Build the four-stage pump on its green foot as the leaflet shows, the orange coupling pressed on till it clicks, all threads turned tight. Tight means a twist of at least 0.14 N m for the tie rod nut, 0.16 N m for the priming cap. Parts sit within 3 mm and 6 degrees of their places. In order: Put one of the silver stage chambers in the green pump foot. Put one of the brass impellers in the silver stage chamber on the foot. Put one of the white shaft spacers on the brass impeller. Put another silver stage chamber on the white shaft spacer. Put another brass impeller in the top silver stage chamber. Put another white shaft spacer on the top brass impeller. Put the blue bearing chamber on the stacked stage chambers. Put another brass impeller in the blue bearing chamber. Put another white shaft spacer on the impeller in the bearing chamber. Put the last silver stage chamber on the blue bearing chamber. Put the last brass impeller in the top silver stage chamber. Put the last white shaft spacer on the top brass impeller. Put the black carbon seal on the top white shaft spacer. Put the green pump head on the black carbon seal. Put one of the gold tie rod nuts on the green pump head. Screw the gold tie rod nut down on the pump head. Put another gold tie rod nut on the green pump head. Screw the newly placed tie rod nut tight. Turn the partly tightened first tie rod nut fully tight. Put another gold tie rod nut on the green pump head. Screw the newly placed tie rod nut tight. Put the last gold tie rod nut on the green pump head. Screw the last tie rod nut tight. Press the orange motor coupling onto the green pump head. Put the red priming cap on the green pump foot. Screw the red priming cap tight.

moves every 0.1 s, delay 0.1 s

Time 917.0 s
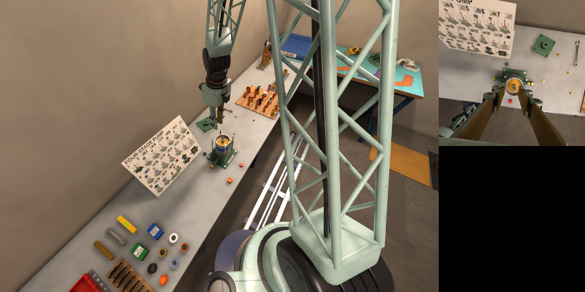C555 R498661396500600500554500584040e517476343 E498555

R477545501
R479548501
R481549501
R483549500
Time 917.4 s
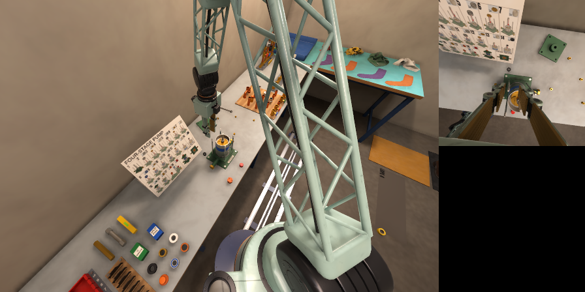C555 R489681397501600499554500584040e506491354 E498555

R484549500
R485549501
R487549501
R488548500
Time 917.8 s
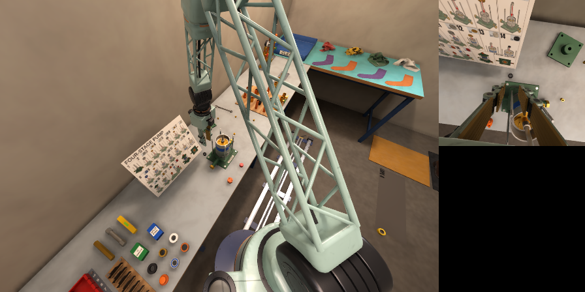C555 R482703397501600499554500584040e497509364 E498555

R491545500
R495535500
R498524500
R499515500
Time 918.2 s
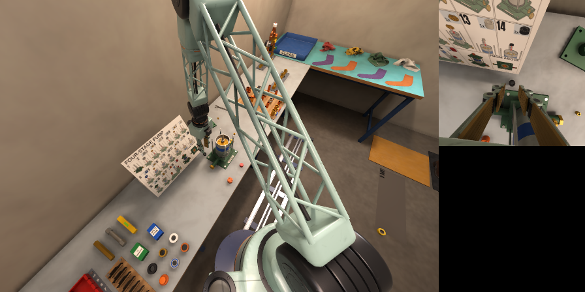C555 R478720397501600499554500584040e491522371 E498555

R500511500
R500506500
hold
hold
